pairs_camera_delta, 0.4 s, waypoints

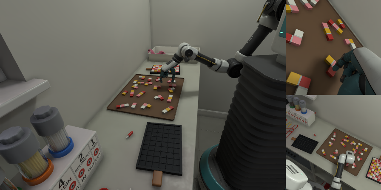R 160 -95 1003, 5 84 53, -100 8 -5, 39, tips 14 9 124, 15 84 125, 6 44 74, -10 40 66, -21 39 59. Base. Camera 526, -7 -84 -53

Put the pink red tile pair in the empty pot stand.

position x=+43 y=-1 z=+19 rotation rx=+0.9 ry=+9.4 rz=+5.9 grip=+1 thumb thumb_x=+0 thumb_y=+0 thumb_z=+0 index index_x=-1 index_y=+1 index_z=+0 middle middle_x=+0 middle_y=+0 middle_z=+0 ring ring_x=+0 ring_y=+0 ring_z=+0 little little_x=+0 little_y=+0 little_z=+0
